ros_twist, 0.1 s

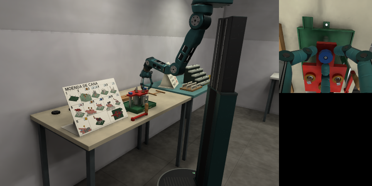R 366 -371 148, 0 -1 -100, -40 92 0, 40, tips 0 -28 153, 25 14 152, -24 14 153. Base. Camera 508 1330 576, -5 -96 -27, -100 4 4

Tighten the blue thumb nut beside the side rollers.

twist: {linear: {x: 0.000, y: 0.000, z: 0.000}, angular: {x: 0.00, y: 0.00, z: 0.00}}
gripper: {position: 0.037}
thumb: {thumb_x: 0.000, thumb_y: 0.030, thumb_z: -0.001}
index: {index_x: -0.014, index_y: 0.001, index_z: 0.009}
middle: {middle_x: 0.022, middle_y: -0.014, middle_z: -0.001}
cmd_vel: {linear: {x: 0.000, y: 0.000}, angular: {z: 0.00}}
